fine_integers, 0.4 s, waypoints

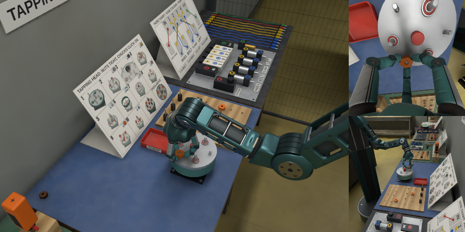R 453 298 98, 0 -1 -100, -100 -10 1, 28, tips 0 -23 152, 19 11 152, -19 11 151. Base. Camera -139 527 846, 69 -25 -68, -34 -94 -1
45284,29832,9789,23196,-21077,5,2849,0,-2341,15162,1936,1118,15209,-1894,1093,15115,0,0,0

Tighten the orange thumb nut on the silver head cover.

45381,29847,9768,26815,-16433,17,2682,0,-2398,15220,1839,1019,15215,-1692,993,15214,2,0,-3
